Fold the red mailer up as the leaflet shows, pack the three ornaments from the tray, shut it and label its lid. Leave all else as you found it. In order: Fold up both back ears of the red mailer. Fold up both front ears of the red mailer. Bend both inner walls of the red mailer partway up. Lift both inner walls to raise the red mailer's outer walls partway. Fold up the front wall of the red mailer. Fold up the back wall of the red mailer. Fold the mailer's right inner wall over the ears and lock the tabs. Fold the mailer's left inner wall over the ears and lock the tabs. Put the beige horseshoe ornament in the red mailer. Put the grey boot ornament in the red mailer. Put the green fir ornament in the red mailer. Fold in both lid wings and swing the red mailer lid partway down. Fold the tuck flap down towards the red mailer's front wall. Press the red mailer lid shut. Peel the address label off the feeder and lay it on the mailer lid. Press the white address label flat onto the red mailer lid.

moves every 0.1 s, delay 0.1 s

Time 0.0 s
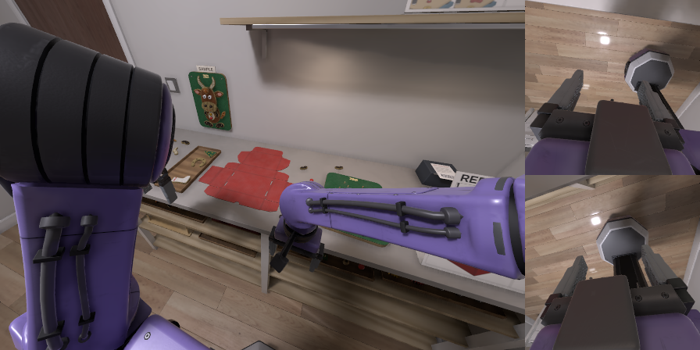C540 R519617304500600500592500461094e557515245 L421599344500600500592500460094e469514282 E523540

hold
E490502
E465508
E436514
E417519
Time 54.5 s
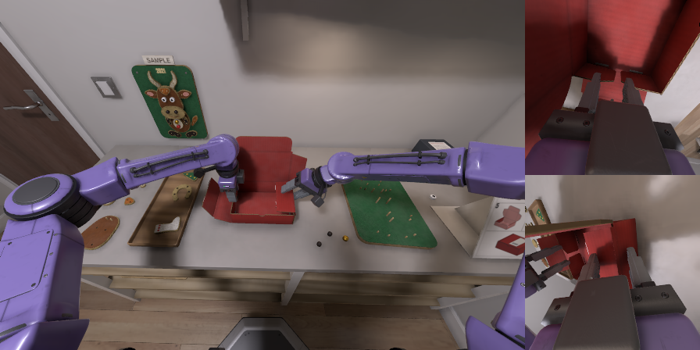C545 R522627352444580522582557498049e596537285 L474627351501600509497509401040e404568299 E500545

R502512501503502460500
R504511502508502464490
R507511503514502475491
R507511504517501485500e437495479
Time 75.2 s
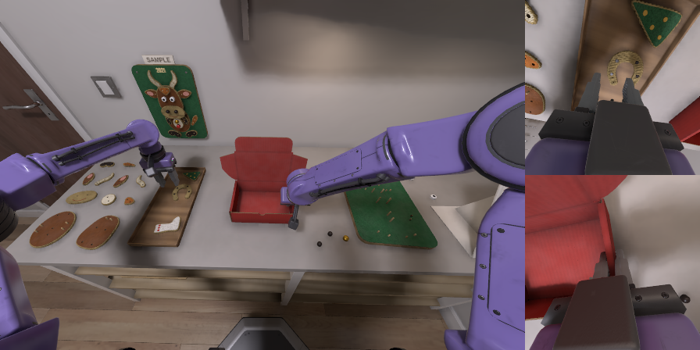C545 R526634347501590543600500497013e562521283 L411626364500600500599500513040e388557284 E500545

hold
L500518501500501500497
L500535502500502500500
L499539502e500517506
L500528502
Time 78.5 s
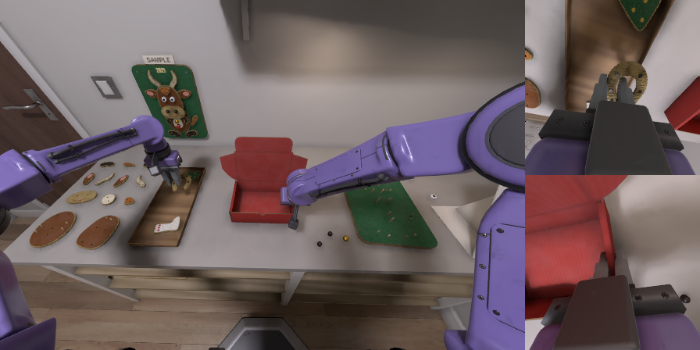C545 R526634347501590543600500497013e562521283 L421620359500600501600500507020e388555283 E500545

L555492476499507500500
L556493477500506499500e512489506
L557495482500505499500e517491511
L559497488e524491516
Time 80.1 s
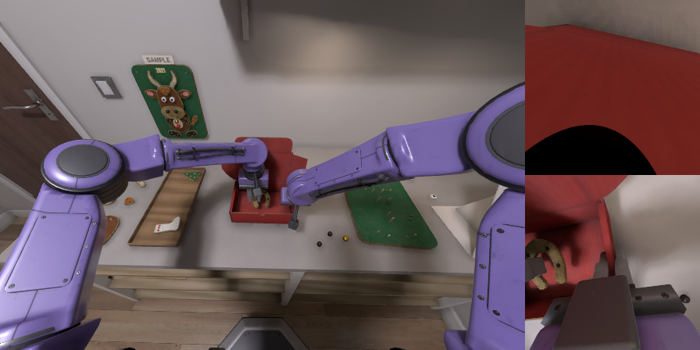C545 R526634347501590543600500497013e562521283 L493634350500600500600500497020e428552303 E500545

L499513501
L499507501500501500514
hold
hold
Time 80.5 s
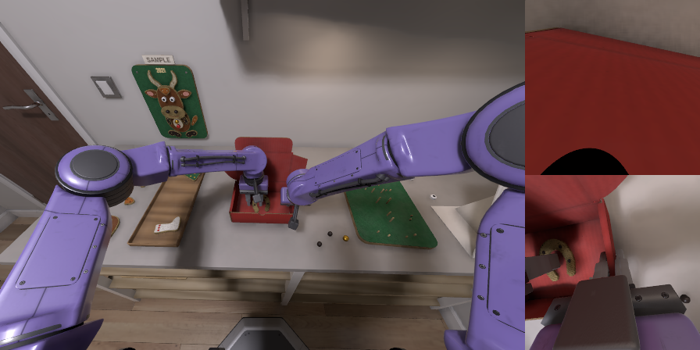C545 R526634347501590543600500497013e562521283 L493639351500600500600500497034e428556305 E500545

hold
hold
hold
L500488500
L499473500
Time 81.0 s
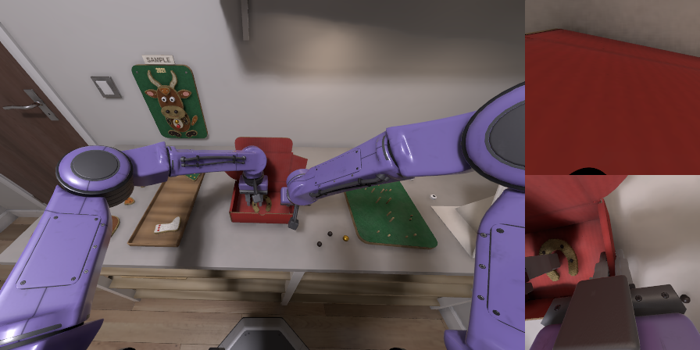C545 R526634347501590543600500497013e562521283 L492640351500600500600500496034e428556305 E500545

L497455500e494479492
L492446499500498500500e489476489
L476452495500490500500e477474484
L458466491499482500511e465475479
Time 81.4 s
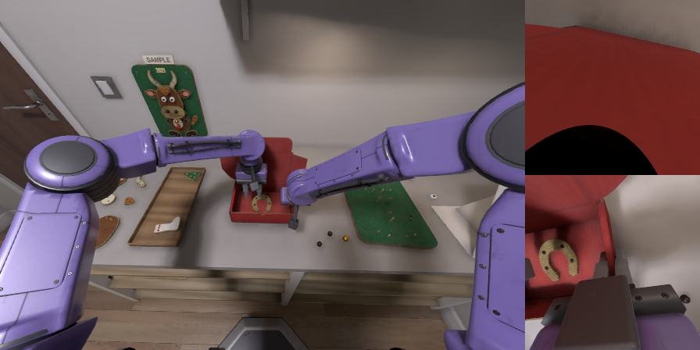C545 R526634347501590543600500497013e562521283 L491623351500600501600500498034e426550302 E500545

L443482488499476500500e455481476
L437492487499474500500e452486473
L435498486499473501500e452491471
L435500485499473501500e454494468
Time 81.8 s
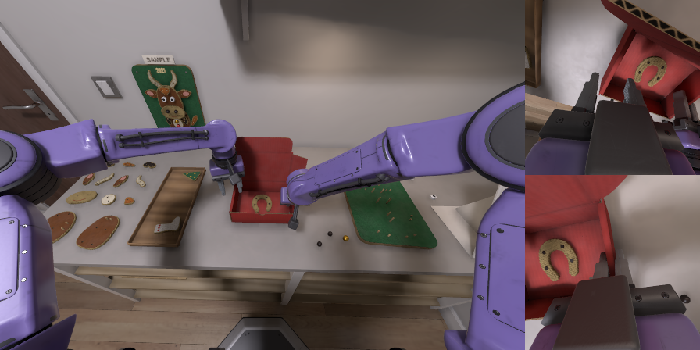C545 R526634347501590543600500497013e562521283 L474616347501600501597499522045e411542294 E500545

L436501484499470501500e456496466
L437503481499466500500e459497463
L440505478499458500500e462498461
L442507476499452500500e465500459
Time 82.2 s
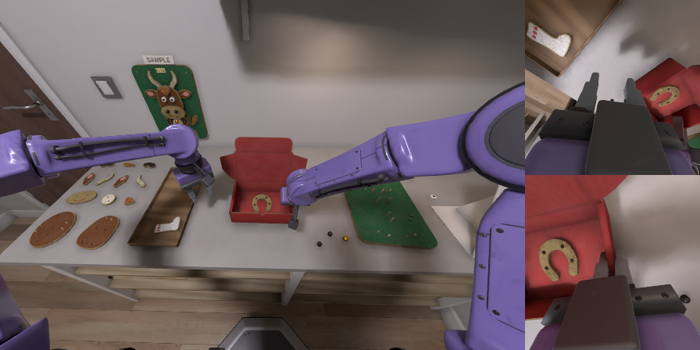C545 R526634347501590543600500497013e562521283 L448617340501600501579499561045e395540281 E500545

L443508474499448501500e468502458
L445510474499447501500e471505458
L448511475499448501500e474508459
L455514478499451501500e478510464
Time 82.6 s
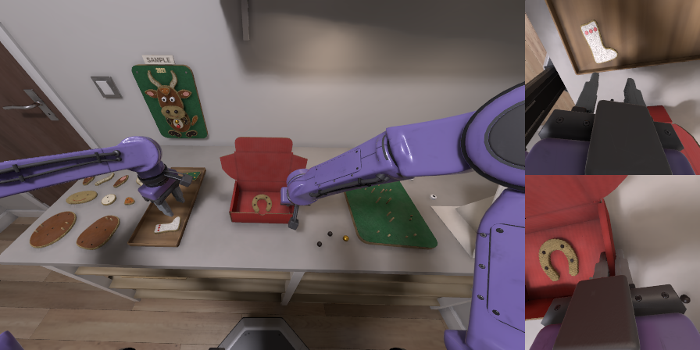C545 R526634347501590543600500497013e562521283 L427619331501600501526499596045e382541266 E500545

L468519484499467501500
L481524491499484501500
L491519496
L497510499
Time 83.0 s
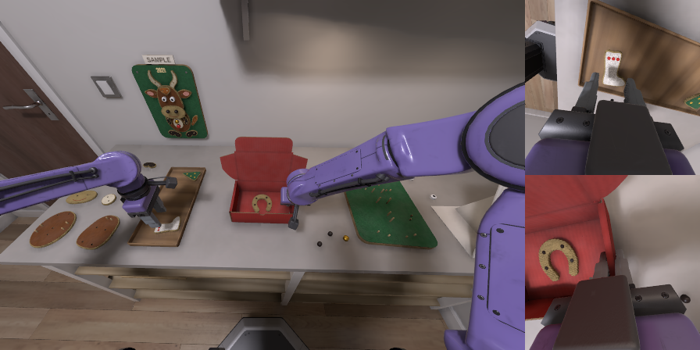C545 R526634347501590543600500497013e562521283 L416626325500600500489500599045e376545256 E500545

hold
hold
hold
L500516500
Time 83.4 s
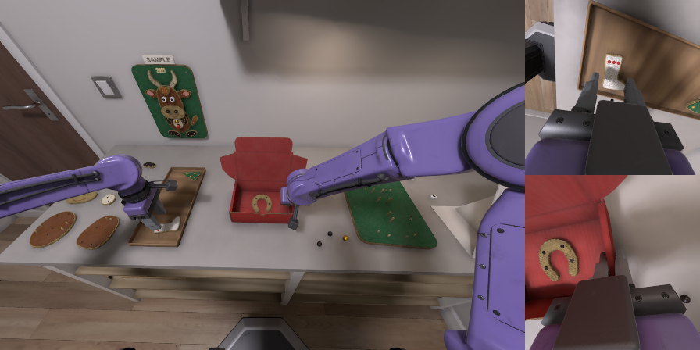C545 R526634347501590543600500497013e562521283 L416627325500600500489500599045e376546257 E500545

L500531499e498510508
L500535498
L500526499
L500515500
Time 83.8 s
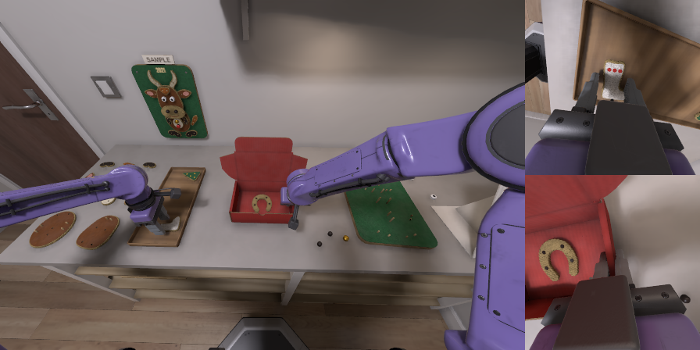C545 R526634347501590543600500497013e562521282 L416635325500600500489500599045e375548259 E500545

L500508501
L500504501
hold
hold
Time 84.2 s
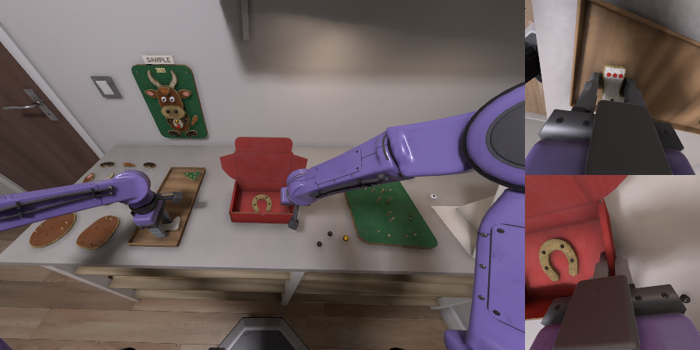C545 R526634347501590543600500497013e562521283 L416640325500600500489500599045e375549261 E500545

L500500500500500500496
hold
L500500500500500500496
hold
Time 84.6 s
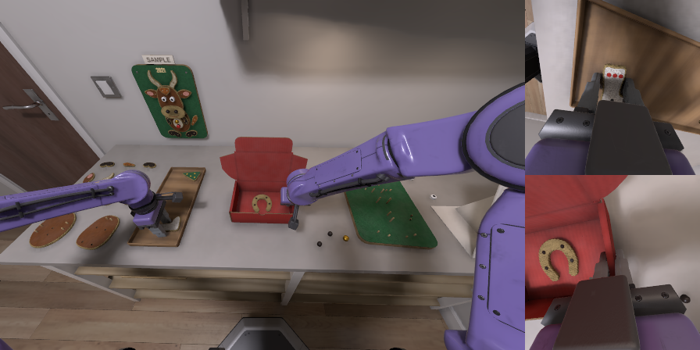C545 R526634347501590543600500497013e562521283 L416640325500600500489500599037e375549261 E500545

L500500500500500500496
hold
L500500501500500500496
hold
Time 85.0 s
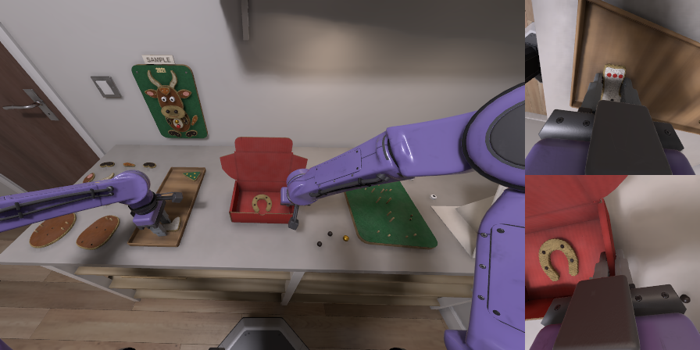C545 R526634347501590543600500497013e562521283 L416640325500600500489500599034e375549260 E500545

L500500501500500500496
hold
L500500500500500500496
hold
hold
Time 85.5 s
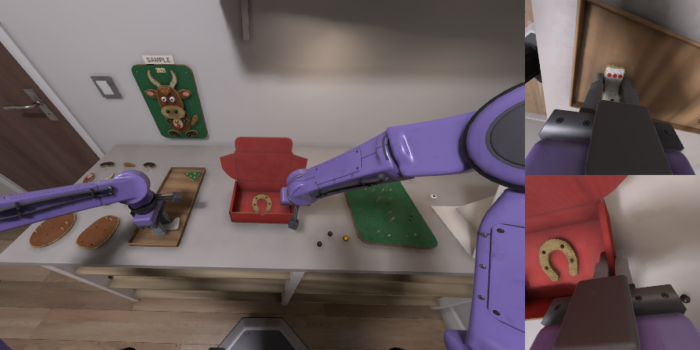C545 R526634347501590543600500497013e562521283 L416640325500600500489500599031e375549260 E500545

L501488500500500500506
L501474501e499494491
L505458504500502500500e502488491
L509452508500506500500e506484496
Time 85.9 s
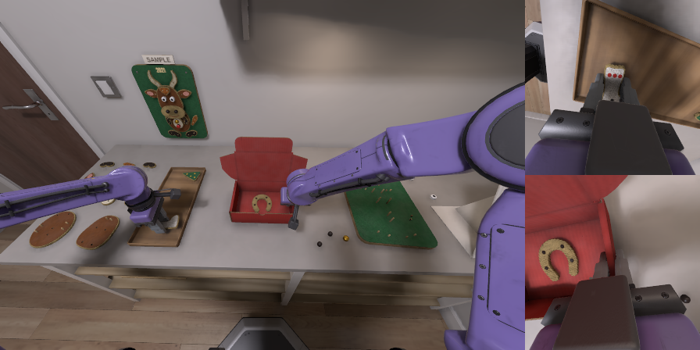C545 R526634347501590543600500497013e562521283 L416636325500600500489500599031e375548259 E500545

L514460512500519500500e509486505
L518474514499532500500e510492514
L521487516499541500500e511497521
L524492519500544500500e512498524
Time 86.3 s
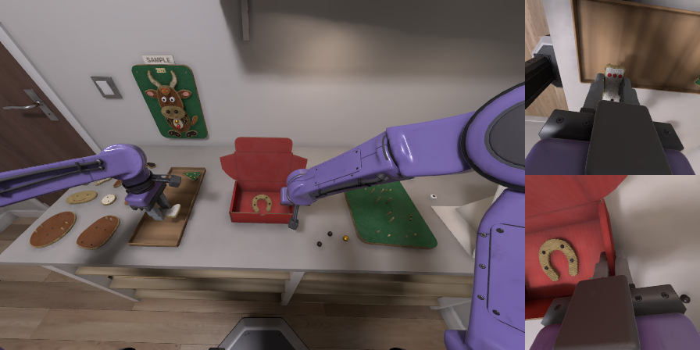C545 R526634347501590543600500497013e562521283 L421621329500600500517500599031e378544260 E500545

L526495521500545500500e513499526
L527496522501545500500e514501527
L527496522500544499500e515502526
L527496521500544499500e516503525
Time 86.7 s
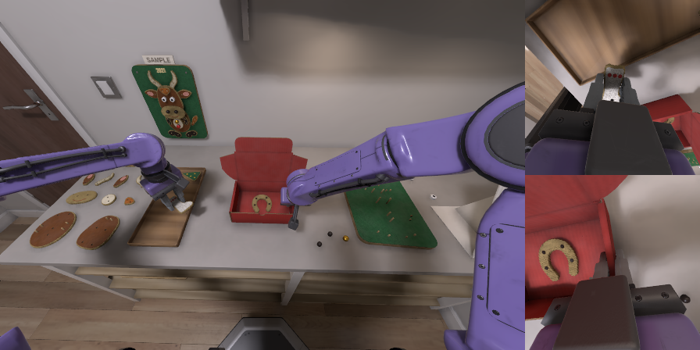C545 R526634347501590543600500497013e562521283 L429619335499600500562501579031e383543269 E500545

L528496521500544499500e516504524
L528496520501544500500e516505524
L530496518501543500500e517506524
L533497516501540500500
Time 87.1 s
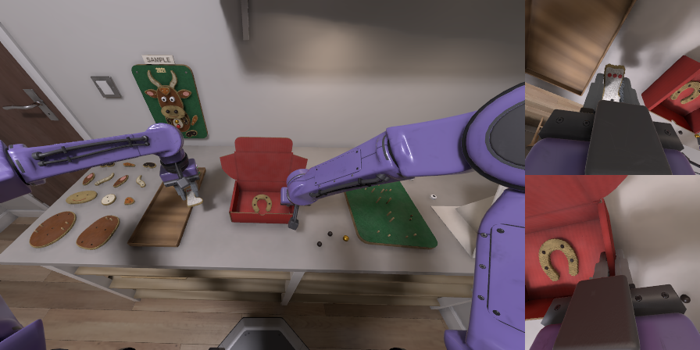C545 R526634347501590543600500497013e562521283 L441617343500600500596500527031e389544278 E500545

L544498513500527500500
L555498511
L564499507e543494526
L566500504e544497524
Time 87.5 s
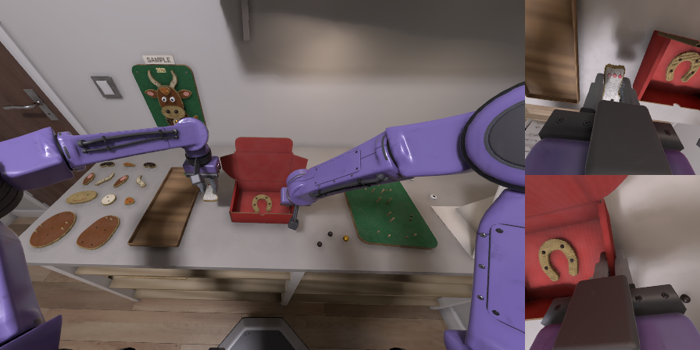C545 R526634347501590543600500497013e562521283 L458616348499600500600501497031e399544288 E500545

L567500502e546498522
L565502502e548499520
L561513504e547505518
L552527505e543514518
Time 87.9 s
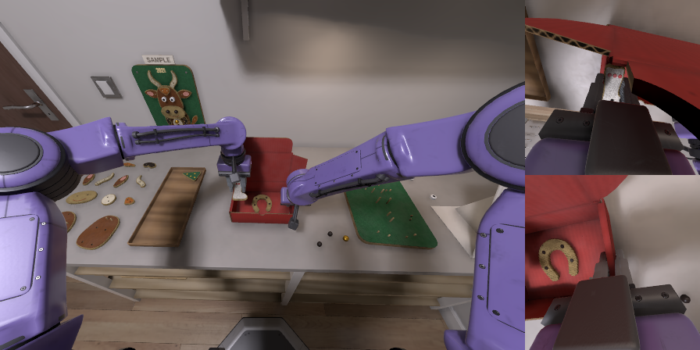C545 R526634347501590543600500497013e562521283 L479616349499600500600501496031e417543296 E500545

L534544506e530522516
L516553506501500499500e517526514
L503545505e506522510
L499529503
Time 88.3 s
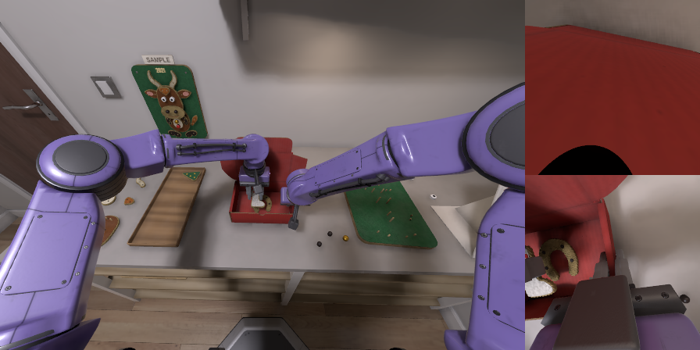C545 R526634347501590543600500497013e562521283 L493632351500600500600500496031e429550303 E500545

L498514501
L499508500500499500514
hold
hold
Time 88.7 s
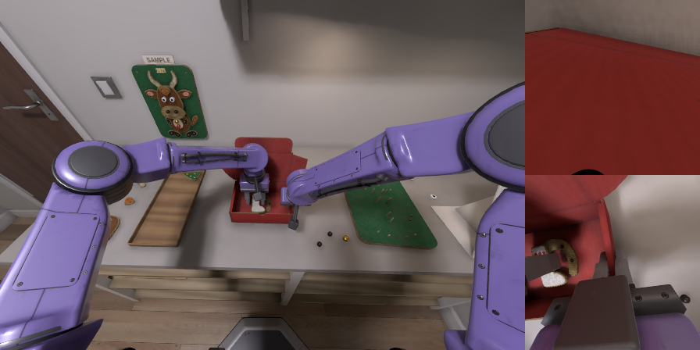C545 R526634347501590543600500497013e562521283 L493637351500600500600500496045e430553304 E500545

hold
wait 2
L500488501
L499474501
L494457500e491480491
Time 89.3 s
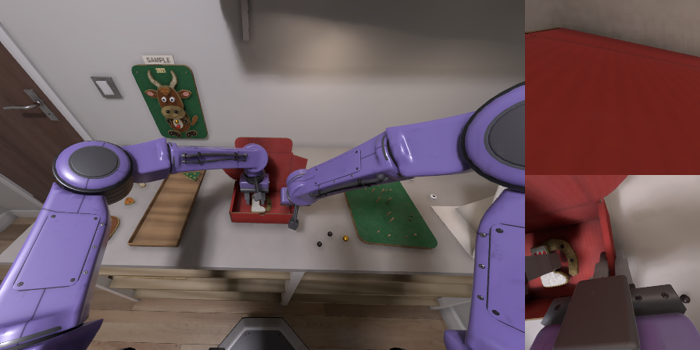C545 R526634347501590543600500497013e562521283 L493638351500600500600500497045e430553304 E500545

L485450499500499500500e484477488
L468457498500493500500e471477483
L452471497500486500500e462480480
L441486496500481500500e455486478
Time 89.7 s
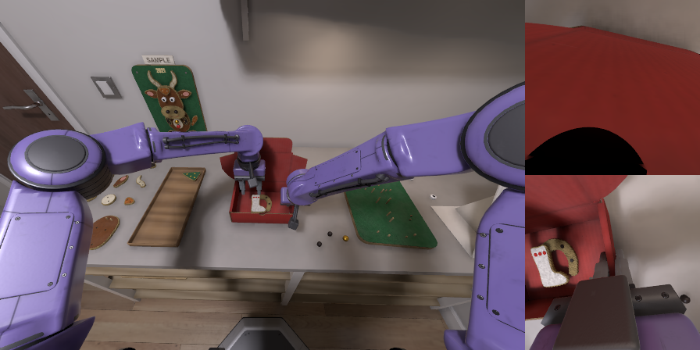C545 R526634347501590543600500497013e562521283 L488621351500600501600500499045e424545300 E500545

L437494495500481499500e453492477
L435498495500481499500e454496475
L435499496500482500500e456499474
L435500500500481500500e461502475
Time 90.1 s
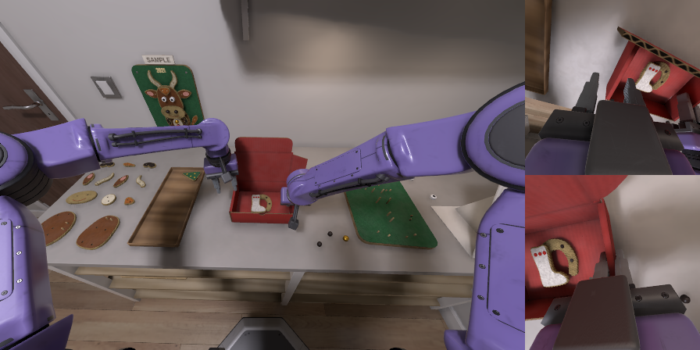C545 R526634347501590543600500497013e562521283 L469617349501600502598499519045e407541291 E500545

L436501506500480500500e467504478
L440504518500473500500e479506486
L447505530500467500500
L456507543501463499500
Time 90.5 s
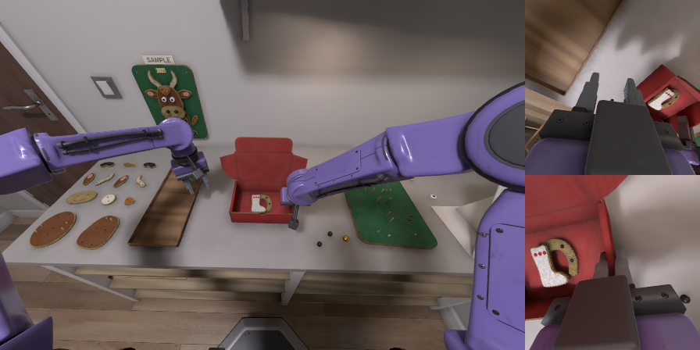C545 R526634347501590543600500497013e562521283 L443617351502600503588497547045e395542283 E500545

L463508551501462499500
L467509556501461500500e524514527
L469510557502461500500
L471512556502461500500
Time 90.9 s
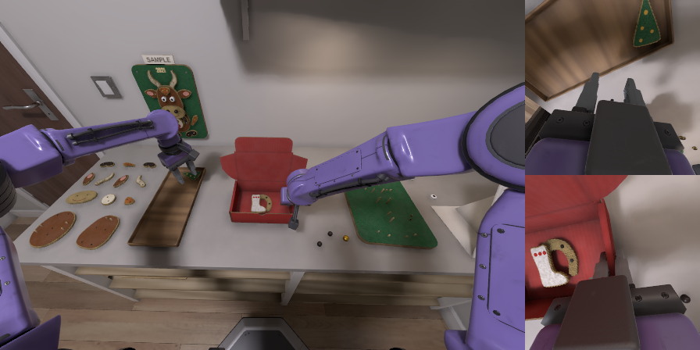C545 R526634347501590543600500497013e562521283 L430618365502600503562496579045e400545289 E500545

L473515552502463499500
L481520538502475499500
L490523522502488500500
L496518509
